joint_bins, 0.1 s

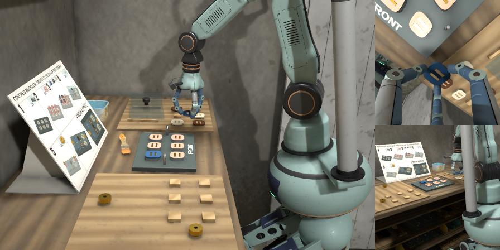R joints 23 0 124 5 45 48, 317 -143 88, 0 -2 -100, 25 -97 2, 47, tips 0 -32 146, 27 16 146, -27 15 146. Torso joints 150. Base. Camera 361 1170 539, -3 -93 -36, -100 2 3

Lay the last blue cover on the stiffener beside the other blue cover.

114 126 129 124 127 145 58 128 128 128 128 128 128 127 127 128 128 128 128 128
